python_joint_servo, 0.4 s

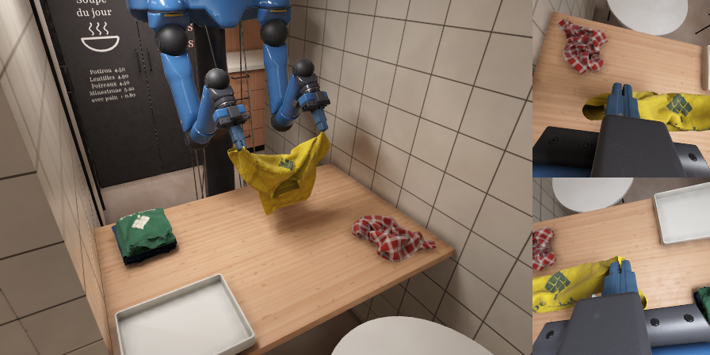R joints -10 15 137 -4 -110 6, 537 -156 377, 67 4 -74, 2 -100 -3, 3. L joints -10 15 137 -5 -110 7, 535 157 379, 68 -3 -74, 0 -100 4, 2. Torso joints 757. Base. Camera 1389 -536 829, -75 41 -52, 48 88 1
right.servo_j([-0.166, 0.259, 2.390, -0.078, -1.914, 0.100])
right.gripper.move(0.003)
left.servo_j([-0.169, 0.256, 2.399, -0.091, -1.914, 0.115])
left.gripper.move(0.002)
torso.move(0.757)
base.move(0.000, 0.000, 0.000)

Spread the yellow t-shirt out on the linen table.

right.servo_j([-0.033, 0.361, 2.292, 0.082, -1.882, 0.089])
right.gripper.move(0.001)
left.servo_j([-0.030, 0.363, 2.293, 0.083, -1.885, 0.090])
left.gripper.move(0.001)
